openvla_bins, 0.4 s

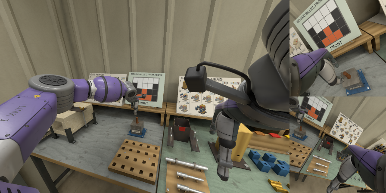R 163 111 213, 0 94 34, 49 -30 82, 96, tips 15 -12 123, 21 106 124, 4 106 125, -13 107 122. L -60 104 678, 1 92 38, -7 38 -92, 21, tips 15 -22 124, 15 -72 125, 6 -43 73, -10 -40 65. Base. Camera 1280, 0 -94 -34

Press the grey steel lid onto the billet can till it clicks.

128 128 128 128 128 128 255 128 128 128 128 128 128 128 128 128 128 128 128 116 122 78 128 128 128 56 128 128 128 128 128 128 128 128 129 128 128 128 128 128 128
